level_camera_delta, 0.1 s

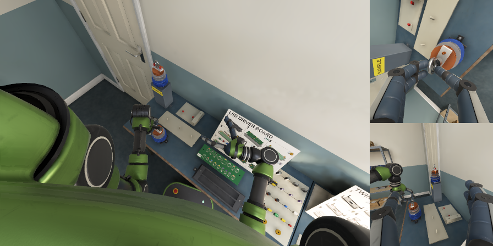R 140 627 296, -62 0 78, 78 0 62, 126, tips 0 -75 146, 12 74 147, -12 74 147. L -186 833 415, 13 87 47, -25 49 -83, 11, tips 0 15 145, 12 -13 146, -12 -15 146. Camera 1025, 0 89 46, 100 0 0

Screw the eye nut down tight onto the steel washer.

R500500500t500500500i500500500m500500500 L502482495499430499499t500501501i500503499m500499500
